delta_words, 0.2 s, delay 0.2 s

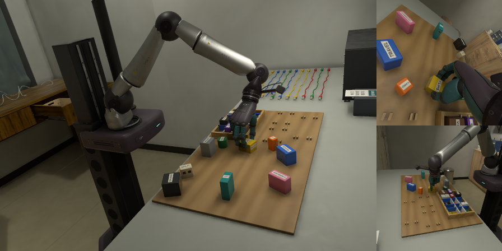R 131 476 885, 0 100 -1, -71 0 -71, 35, tips 16 24 126, 22 73 126, 4 73 127, -10 40 66, -21 39 60. Base. Camera 1300, -7 40 92, 99 17 0

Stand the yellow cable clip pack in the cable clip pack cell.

R right 6 up 41 away 16 ccw 12 close 15t500508498i499497499m500496499r500500499l500500500
